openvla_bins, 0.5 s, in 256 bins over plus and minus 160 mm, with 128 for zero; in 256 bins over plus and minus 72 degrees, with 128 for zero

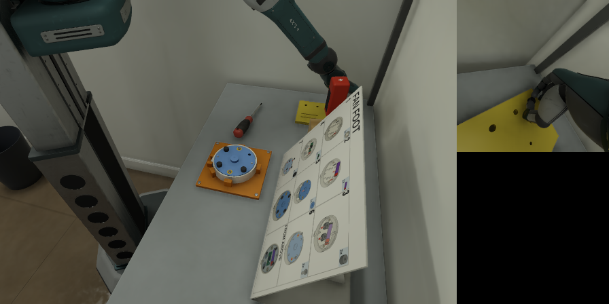R 391 -146 982, 5 70 72, 98 -16 8, 4, tips 18 33 107, 18 60 109, 6 43 74. Base. Camera 632, -5 -70 -71

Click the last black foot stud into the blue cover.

128 128 128 128 128 128 0 128 130 127 128 126 127 128 128 124 128 128 128
